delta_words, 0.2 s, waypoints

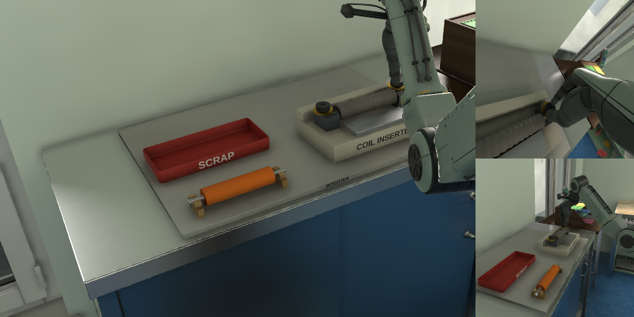R 297 526 1150, 1 100 1, 44 -2 90, 5, tips 19 39 148, 21 73 150, 8 53 89, -13 48 80. Camera 644, -5 52 85, 100 9 0

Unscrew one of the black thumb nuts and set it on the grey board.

R left 1 down 8 tipnear 1 ccw 22 open 1t500500500i500502501m500500500r500500500
